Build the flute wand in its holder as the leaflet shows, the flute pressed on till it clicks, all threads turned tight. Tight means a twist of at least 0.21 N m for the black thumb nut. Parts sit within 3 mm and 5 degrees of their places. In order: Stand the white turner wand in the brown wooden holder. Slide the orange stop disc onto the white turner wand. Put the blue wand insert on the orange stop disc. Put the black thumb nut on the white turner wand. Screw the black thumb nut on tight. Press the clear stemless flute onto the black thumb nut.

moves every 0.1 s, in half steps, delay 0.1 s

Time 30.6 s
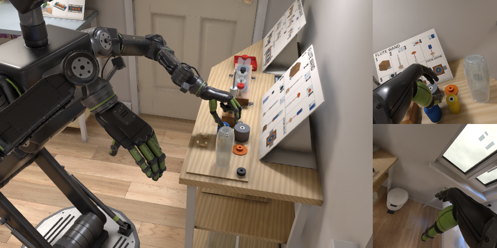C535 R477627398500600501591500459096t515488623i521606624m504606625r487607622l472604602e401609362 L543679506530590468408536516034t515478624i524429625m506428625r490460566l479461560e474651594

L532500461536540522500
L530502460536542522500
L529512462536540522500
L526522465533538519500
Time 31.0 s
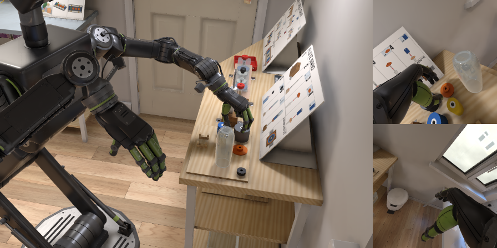C535 R477627398500600501591500459096t515488623i521606624m504606625r487607622l472604602e401609362 L549680500510599486412515546034t515478624i524429625m506428625r490460566l479461560e484651583

L513536477521524512500
L504542493
L497530503501502498500
hold
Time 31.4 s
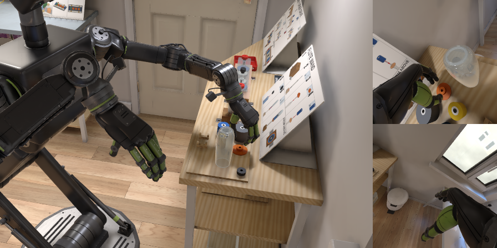C535 R477628397500600501591501459096t515488623i521606624m504606625r487607622l472604602e400609362 L552688496498600502421497562034t515478624i524429625m506428625r490460566l479461560e491652572

hold
L498498499
hold
hold
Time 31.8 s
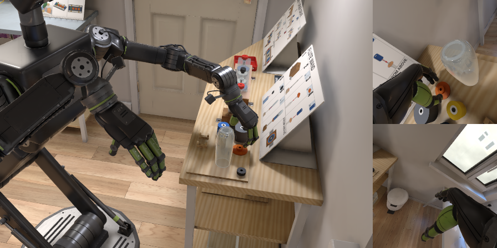C535 R477627398500600501591500459096t515488623i521606624m504606625r487607622l472604602e400609362 L552689496499600501422498562034t515478624i524429625m506428625r490460566l479461560e491653572

L497510500
L499524502
L499530502
L497528500
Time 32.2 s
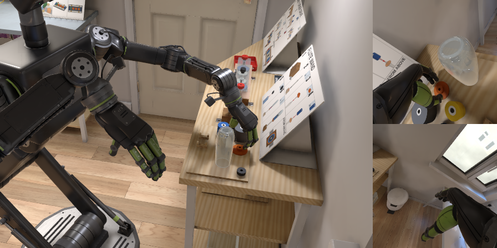C535 R477627398500600501591500459096t515488623i521606624m504606625r487607622l472604602e400609362 L552693496499600501422498562034t515478624i524429625m506428625r490460566l479461560e490654572

L497516500
hold
hold
hold
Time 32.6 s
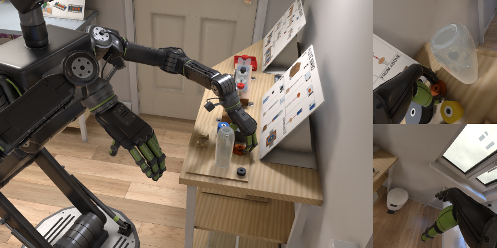C535 R477627398500600501591500459096t515488623i521606624m504606625r487607622l472604602e400609362 L552696496499600501422498562034t515478624i524429625m506428625r490460566l479461560e489655572

L498500499
L498502499
hold
Lm501500500
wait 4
L497500503
hold
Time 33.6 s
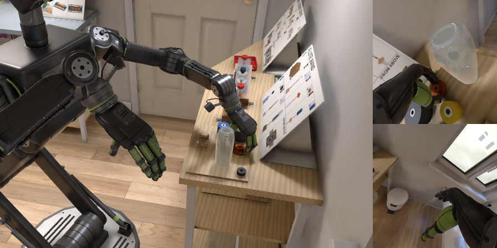C535 R477627398500600501591500459096t515488623i521606624m504606625r487607622l472604602e400609362 L552696496499600501422498562034t515478624i524429625m507429625r490460566l479461560e489655572

hold
hold
Lt500495500i500504500m500505500
hold
Lt500495500i500504500m500505500
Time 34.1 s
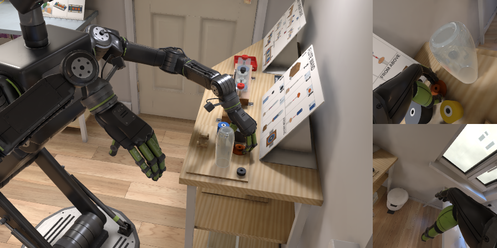C535 R477627398500600501591500459096t515488623i521606624m504606625r487607622l472604602e400609362 L552696496499600501422499562030t515476624i524431625m507431625r490460566l479461560e489655572

Lt500496500i500504500m500505500
Lt500501500i500504500m500505500
Lt500501500i500504500m499505500
Li500504500m499505500
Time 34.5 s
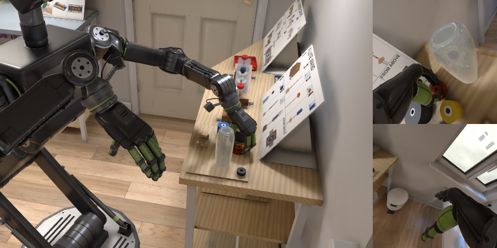C535 R477627398500600501591500459096t515488623i521606624m504606625r487607622l472604602e400609362 L552696496499600501422499562023t515475625i524436625m507437625r490460566l479461560e489655572

Li500504500m500505500
Li500504500m500505500
Li500504500m500505500
Li500504500m500505500
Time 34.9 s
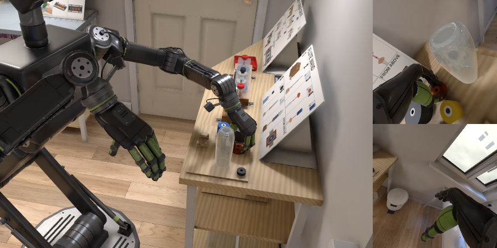C535 R477627398500600501591500459096t515488623i521606624m504606625r487607622l472604602e400609362 L552696496499600501422499562020t515476625i524441625m506441626r490460566l479461560e489655572

Li500504500m500503500
Li500505500m500500499
Li500505500
Li500505500
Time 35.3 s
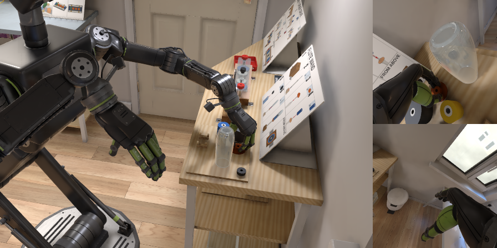C535 R477627398500600501591500459096t515488623i521606624m504606625r487607622l472604602e400609362 L552696496499600501422498562017t515476625i524446626m506442625r490460566l479461560e489655572

Lt500489498i499501499m500505499r500500499l500500499
Lt501480495i498504497m499508497r500500497l500500498
Lt502475493i498507496m499510496l501500497
L498488499t502477493m499510495r500500497
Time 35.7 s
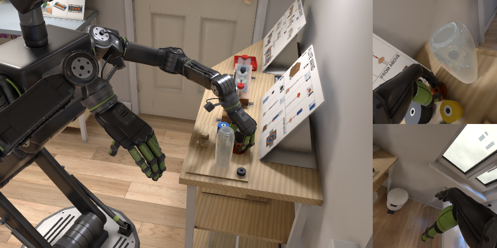C535 R477627398500600501591500459096t515488623i521606624m504606625r487607622l472604602e400609362 L552697496499600501422498562014t515473624i523447625m506443625r490460564l479461558e489655572

L498466499i498509496m500511495r500500497l501499497
L500438500t501482495i498507497m500510495r500500497
L500412503t500485496i498506498m499509496r500500497l500500498
L498400512r500499497l500500498
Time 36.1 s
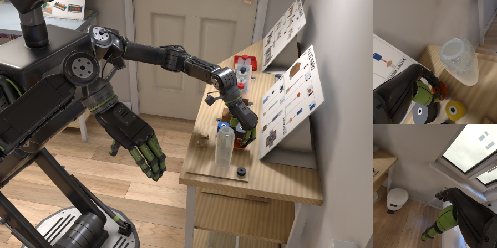C535 R477627398500600501591501459096t515488623i521606624m504606625r487607622l472604602e400609362 L552685496499600501421498562014t516473625i524447625m507442625r490460560l479460555e491651572

L496400527500504500500m499509496l500500498
L494404542500506500500r500499497l500499498
L494408549500508500500
L493410553500508500500t500483495i499507497m500510495r500499498l500499499
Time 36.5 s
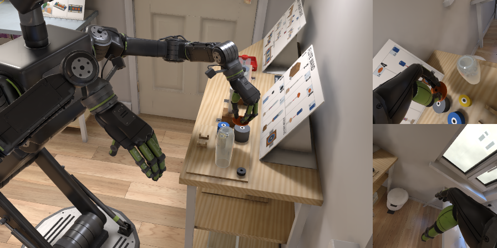C535 R477627398500600501591500459096t515488623i521606624m504606625r487607622l472604602e400609362 L551667503499600501423499564014t516473624i523446625m506442626r490459557l479460552e492645575

L494410555500508500500t500485496m500509496l500499499e497458523
L493412556502508501500t500484496m499510496r499499499e495460522
L492416561502508501500t500484496i498505498m499509496r499498499e494462521
L491426570500510500500
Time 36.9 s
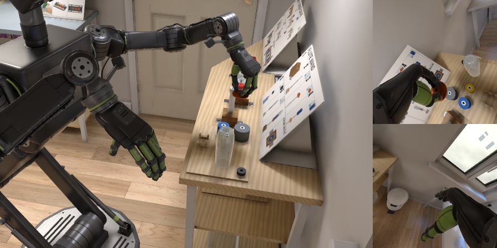C535 R477627398500600501591501459096t515488623i521606624m504606625r487607622l472604602e400609362 L550649515499600502427498569014t515473625i524447625m506443626r490458556l478459551e491637581

L490438582500512500500r500499500
L489452589500514500500
L489462592499514502500
L490484575499510502500
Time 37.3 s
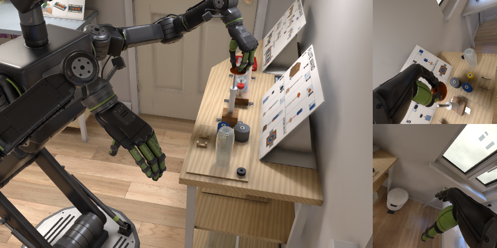C535 R477627398500600501591500459096t515488623i521606624m504606625r487607622l472604602e400609362 L548636535499600501435499576014t515473625i523447625m506443626r490457556l478459551e485630590

L493514543500506500500
L496526515
hold
hold
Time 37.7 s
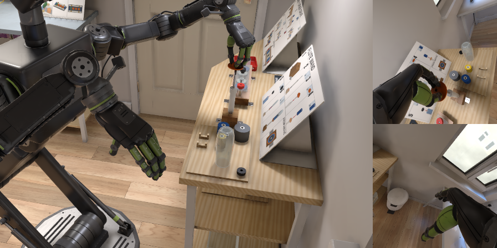C535 R477627398500600501591501459096t515488623i521606624m504606625r487607622l472604602e400609362 L547639541499600501437499578014t515473625i523447625m506442626r490457556l478459551e481630594

hold
L496498499
hold
L498498499501500498500
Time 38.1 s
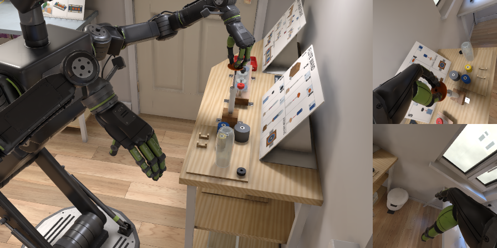C535 R477627398500600501591501459096t515488623i521606624m504606625r487607622l472604602e400609362 L547639541499600501437499578014t515473625i523447625m506442626r490457556l478459551e481630594

L498500496503500497500
L498500496501500496500t500484496m499510495
L497500497501500496500
L497498497503500497500
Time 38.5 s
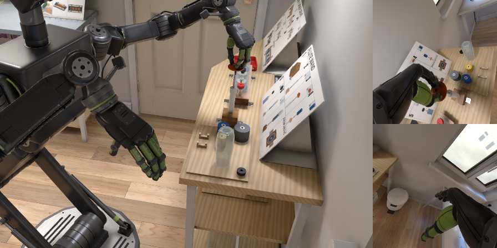C535 R477627398500600501591501459096t515488623i521606624m504606625r487607622l472604602e400609362 L547640540502600502437499578014t515474625i523447625m506443625r490457556l478459551e480630594

L498498496503500497500
L498498496501502496500
L497500497
L496504499501500498500
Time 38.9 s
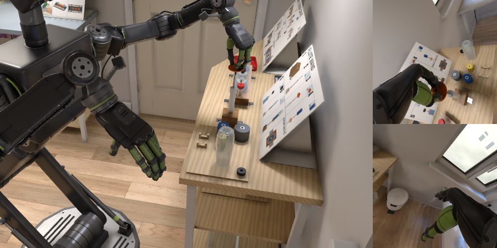C535 R477627398500600501591500459096t515488623i521606624m504606625r487607622l472604602e400609362 L548640540504600504438500578014t515474625i523447625m506443625r490457556l478459551e480630594

L496506499
L497506500
L498506499t499484496i500504498
L498506499
